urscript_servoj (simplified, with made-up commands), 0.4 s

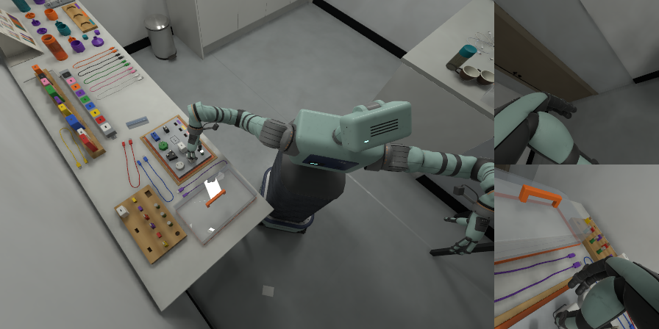R joints -28 30 86 126 128 -128 32, 133 -557 104, -4 7 -100, 96 -26 -6, 34, tips 13 15 105, 21 61 106, 5 63 105. L joints -12 93 72 127 139 -117 78, 350 371 306, 0 0 -100, -100 0 0, 81, tips 13 10 103, 18 -89 104, 3 -90 105. Torso joints 165. Base. Camera 591 -296 1019, -44 -3 -90, -18 98 6
right: servoj([-0.4931, 0.5216, 1.5020, 2.2018, 2.2319, -2.2355, 0.5554])
right: rq_move(147)
right: set_thumb([0.013, 0.015, 0.105])
right: set_index([0.021, 0.061, 0.106])
right: set_middle([0.005, 0.063, 0.105])
left: servoj([-0.2172, 1.6237, 1.2640, 2.2242, 2.4297, -2.0454, 1.3689])
left: rq_move(0)
left: set_thumb([0.013, 0.010, 0.103])
left: set_index([0.018, -0.089, 0.104])
left: set_middle([0.003, -0.090, 0.105])
set_torso([0.165])
set_base([0.000, 0.000, 0.0000])

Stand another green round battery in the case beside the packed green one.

right: servoj([-0.3700, 0.8142, 1.2293, 2.2285, 1.8437, -2.1284, 1.0907])
right: rq_move(128)
right: set_thumb([0.013, 0.013, 0.105])
right: set_index([0.020, 0.066, 0.105])
right: set_middle([0.005, 0.066, 0.105])
left: servoj([-0.2170, 1.6247, 1.2675, 2.2225, 2.4333, -2.0483, 1.3703])
set_base([0.000, 0.000, -0.0001])
